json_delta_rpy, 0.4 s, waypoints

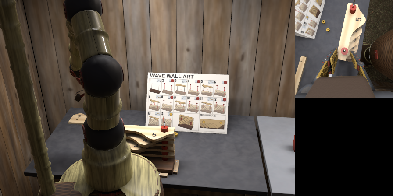R 419 11 225, 3 -41 -91, -100 -6 0, 46. Camera -888 -145 1015, 88 1 -47, -2 -100 -4

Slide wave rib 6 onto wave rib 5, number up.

{"arm": {"position": {"x": 47.9, "y": 70.1, "z": 25.3}, "rotation": {"roll": 4.9, "pitch": 0.6, "yaw": -2.8}}}
